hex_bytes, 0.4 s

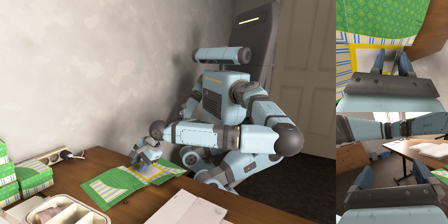R 144 328 868, 52 -13 -84, -85 0 -52, 94. L -116 411 699, -48 87 13, -65 -45 61, 34. Camera 438, 0 27 96, 100 1 0

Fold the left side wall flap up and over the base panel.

7FF7FD804800800800000AFF84A8DF85C8D465DA16
